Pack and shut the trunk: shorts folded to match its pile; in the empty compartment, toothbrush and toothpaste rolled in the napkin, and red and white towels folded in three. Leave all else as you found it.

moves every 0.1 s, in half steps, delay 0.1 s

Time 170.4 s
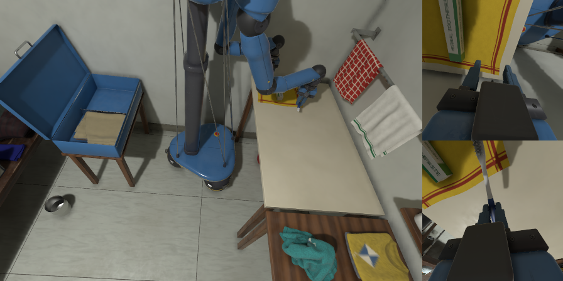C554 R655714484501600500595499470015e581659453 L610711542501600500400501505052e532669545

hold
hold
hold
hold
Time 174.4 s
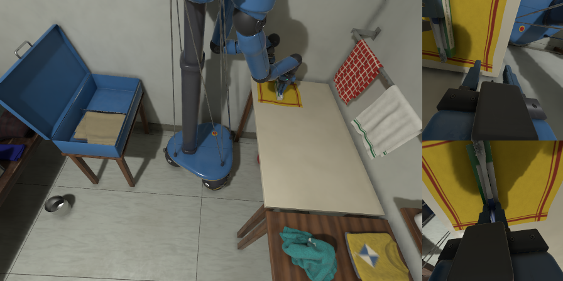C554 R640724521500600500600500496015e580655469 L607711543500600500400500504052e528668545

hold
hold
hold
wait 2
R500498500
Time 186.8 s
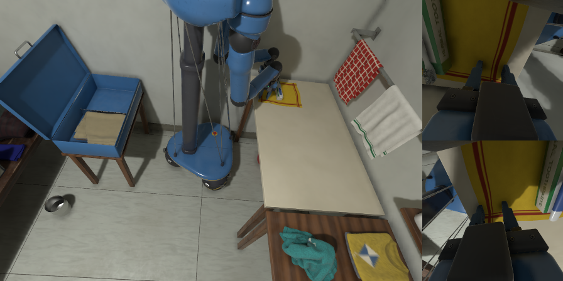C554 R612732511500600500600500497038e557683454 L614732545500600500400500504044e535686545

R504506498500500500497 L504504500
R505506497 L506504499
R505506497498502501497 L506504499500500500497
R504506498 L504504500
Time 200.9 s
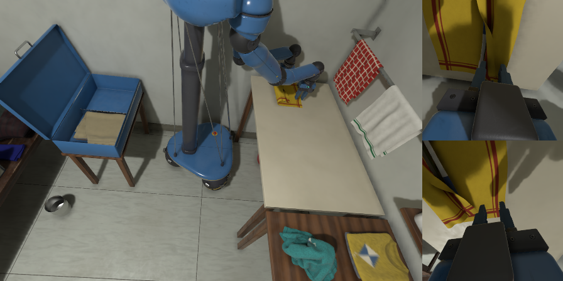C554 R669725508500600500600500497030e600657469 L643724543500600501400500503030e566684544

L511504499
R500498500 L517500498
L518500500
L518500500
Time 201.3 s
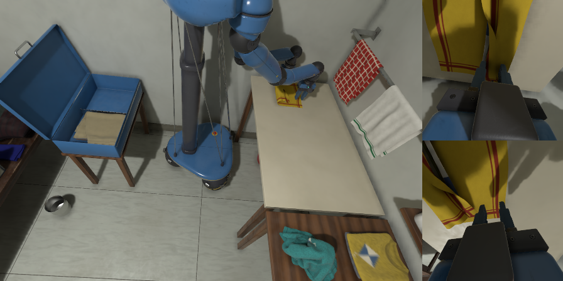C554 R669725508500600500600500497030e600657469 L646724543500600501400500503030e569683544

L515500499
L517500498
L517502498
L515502499
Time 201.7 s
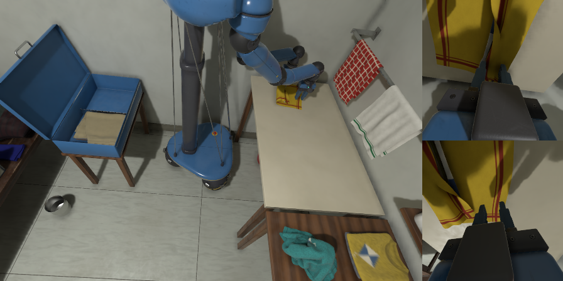C554 R669725508500600500600500497030e600657469 L650724542500600501400500503031e572682544

L515504499500500500497
L516506501500500500496
L516508501499500498509
L515510499
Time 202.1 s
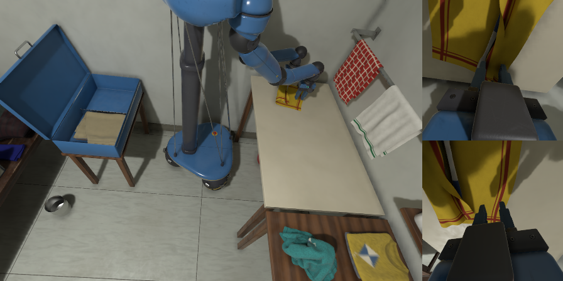C554 R669725508500600500600500497030e600657469 L653724542499600500400499503027e576681544

L515512499
L516514501
L518518500
L518520500
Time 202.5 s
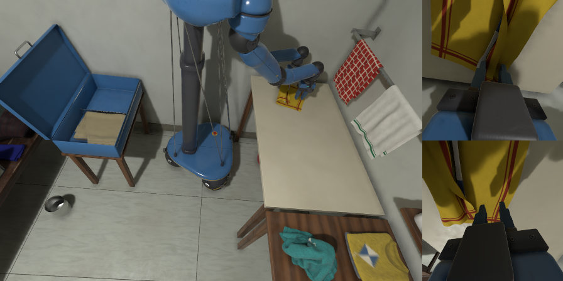C554 R669725508500600500600500497030e600657469 L656724542499600500400499504031e579680544

L516522501
L516526501
L518528500
hold
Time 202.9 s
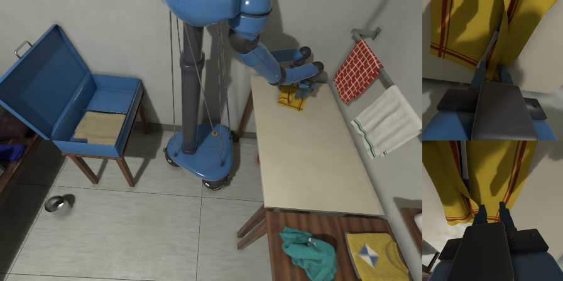C554 R668725508500600500600500497030e600657469 L659724542499600499400499504031e582678544

L507528501
hold
L504528503
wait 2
R507504501
R510506502
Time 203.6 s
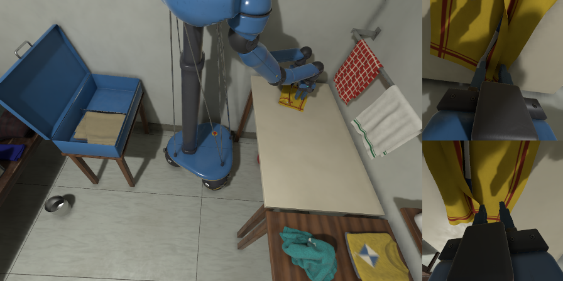C554 R669725508500600500600500497030e600657469 L660724542499600499400499504031e583678544

hold
hold
R505504502
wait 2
R505502497500504500500 L503524501
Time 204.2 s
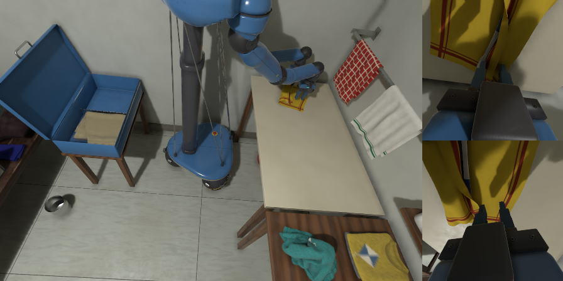C554 R669725508500600500600500497030e601656470 L660724542499600499400499504031e583678544

R504502496500510500500 L503518501
R504502494498512501500 L501512502
R503502492498512501500 L500506500
R502500490500512500500 L500500500
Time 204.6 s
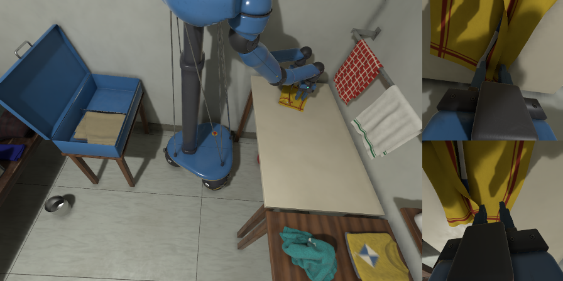C554 R670725507500600500599500490030e600658469 L660724542499600500400499504030e582678544

R500498491500512500500 L498496501
R500496491500512500500 L504496498501504497500
R500494491500510500500 L512496496502512499500
R501496493500508500500 L513498496502512499500
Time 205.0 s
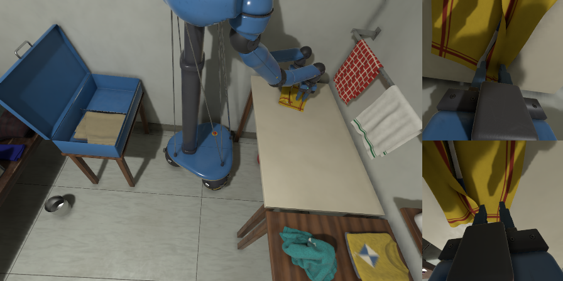C554 R670725505500600500598500481030e599659467 L661724542500600500400500506030e582678544

L508500498500506500500
hold
hold
R499498498 L500500500500502500500
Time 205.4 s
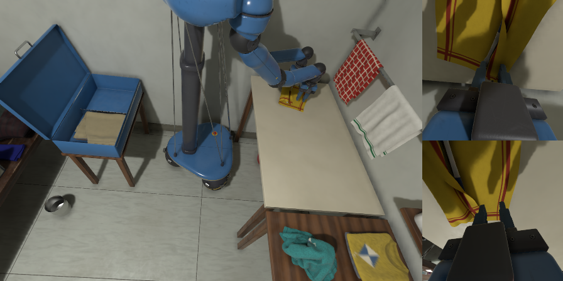C554 R670725504500600500598500478030e599659467 L662723541500600500401500511030e583678544

R499494494500506500500 L503500496500512500500
R499494489500512500500 L508500494499520498500
R501494488500510500500 L514502493499516498500
R500494491500506500500 L517502494500510500500
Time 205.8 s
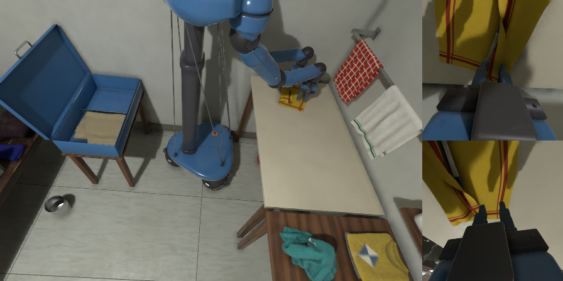C554 R670723502500600500596500473030e599660466 L663723540501600500402501520030e585677543

R499492494500504500500 L518500496500508500500
R498492492 L520500495500506500500
R500492491500502500500 L520500495500506500500
R499494494500504500500 L518500496500506500500
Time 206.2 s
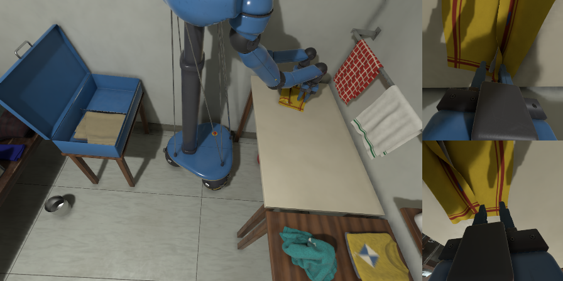C554 R670722500500600500596500470030e598661465 L668724539500600500403500526030e589675543

R498498496 L518500496
L517502494
L517504494
L515504495
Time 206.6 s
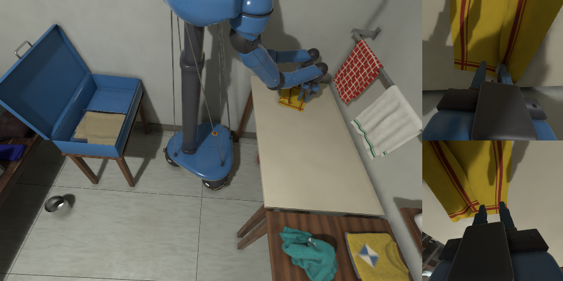C554 R670721500500600500595500469030e598661465 L672724538500600500404500528030e593672542

L513502496
L513502496
L515502495
L516502496
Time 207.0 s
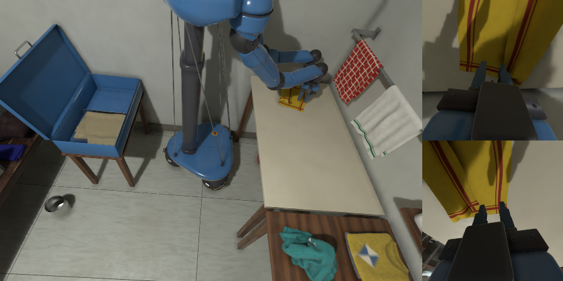C554 R670721500500600500595500469030e598661465 L675725537500600500404500528030e596670542

L514502497
L512502496
L507500496
hold
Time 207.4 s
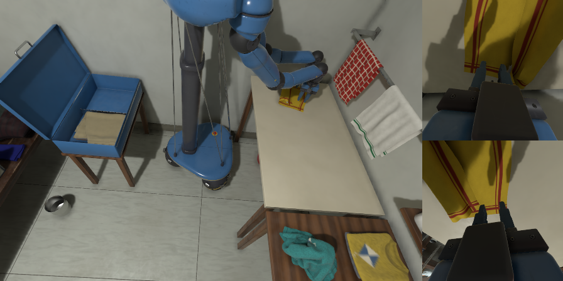C554 R670721500500600500595500469030e598661465 L678726536500600500404500528030e598669541

hold
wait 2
R499498498
R496496497
hold
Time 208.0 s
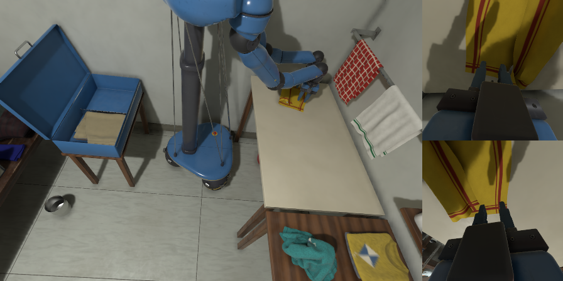C554 R670721500500600500595500469030e598661465 L678726536500600500404500528030e598669541

R497498499
hold
hold
R503508501500500500512 L507502496500502500512
R508514503500502500500 L514506493500504500500
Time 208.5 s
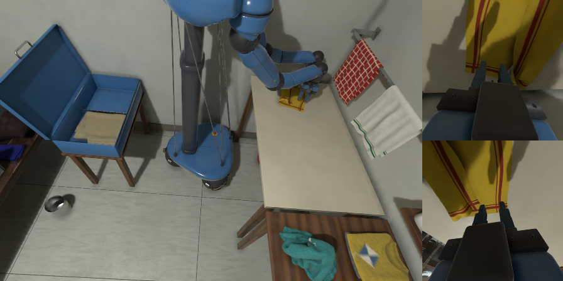C554 R670721499500600500595500469030e598661465 L678726536500600500404500528030e599668541

R510516502 L518506491500504500500
R508516503500502500500 L517506489500504500500
R508516503 L517506489500504500500
R508516503500502500500 L515506490500504500500
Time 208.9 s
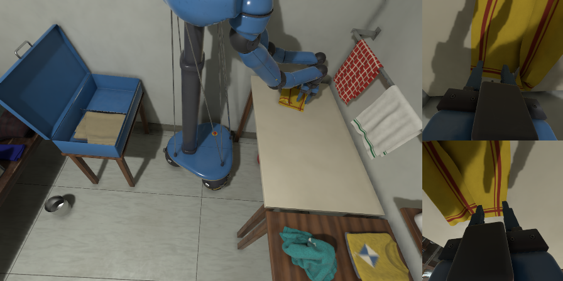C554 R672725500500600500595500468042e600659466 L682727534500600500405500531042e603665540

R507516501500504500500 L515506490500506500500
R508514503 L515506490
R505516502 L511510495499502498500
R502520499 L504516498
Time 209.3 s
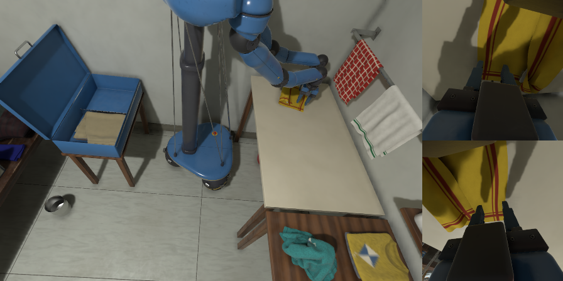C554 R673728501500600500594500466042e602657466 L685729532499600500406499534042e606662539

R500520500 L498516501500500500500
R500516500 L498514501
R498508501 L500510500
hold
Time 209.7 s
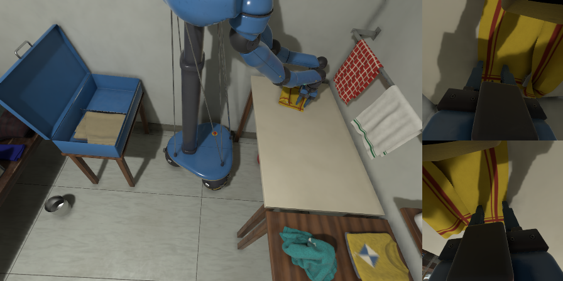C554 R674732501500600500594500466042e603655467 L686732532500600500406500534042e607661539

hold
hold
R500506500500500500497 L498504501500500500497
hold
R497506499
